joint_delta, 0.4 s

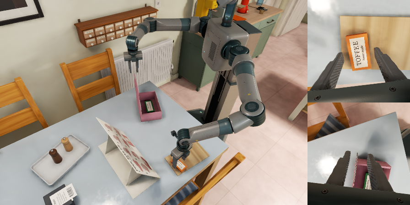R joints 89 19 -86 81 -95 101 -25, 674 -99 255, -1 -14 -99, -100 5 1, 39. L joints 77 72 -104 85 88 -63 -49, 529 596 44, 0 -1 -100, -89 -46 0, 71. Torso joints 754. Base. Camera 834 1105 1100, -19 -69 -70, -97 24 2

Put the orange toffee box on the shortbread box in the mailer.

R499500499501499499500500 L488487480484503531499500 T502 B500500500
